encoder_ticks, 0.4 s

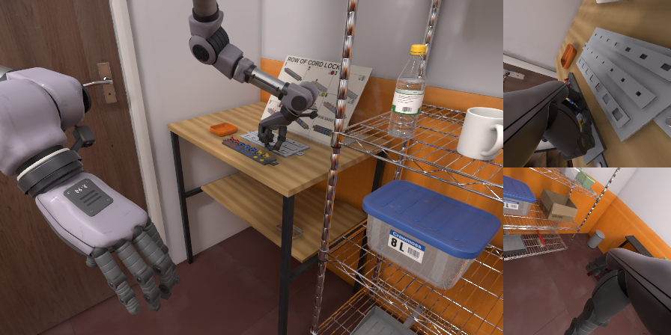R joints -58 0 137 0 -42 0, 166 -271 969, 0 0 -100, 100 0 0, 96, tips 15 -12 123, 26 105 124, 5 106 125, -16 106 122, -40 102 103. L joints -21 28 87 29 -104 142, 124 457 823, -10 -38 -92, 88 -46 9, 0, tips 16 -38 108, 21 -53 110, 5 -43 66, -12 -41 60, -27 -39 54. Torso joints 638. Base. Camera 423 -503 1273, -32 83 -45, 94 35 -1
1390,2048,3608,2048,1567,2048,96,15,-12,123,26,105,124,5,106,125,-16,106,122,-40,102,103,1810,2370,3036,2382,861,3666,0,16,-38,108,21,-53,110,5,-43,66,-12,-41,60,-27,-39,54,638,0,0,2048

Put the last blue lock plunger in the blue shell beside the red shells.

1390,2047,3608,2048,1567,2048,96,15,-12,123,26,105,124,5,106,125,-16,106,122,-40,102,103,1810,2394,3055,2443,896,3489,0,16,-41,106,21,-51,108,5,-43,67,-11,-41,60,-27,-39,54,638,0,0,2048
